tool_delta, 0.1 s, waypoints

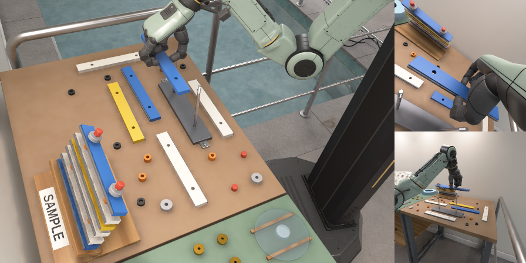R -32 635 787, -2 100 0, -90 -2 -43, 17, tips 23 31 129, 23 80 130, 8 54 75, -14 52 68. Base. Camera 812, 7 75 66, 100 -9 0

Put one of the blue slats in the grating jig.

R511473491502501500485t501504498i501494498m500499501r500500500
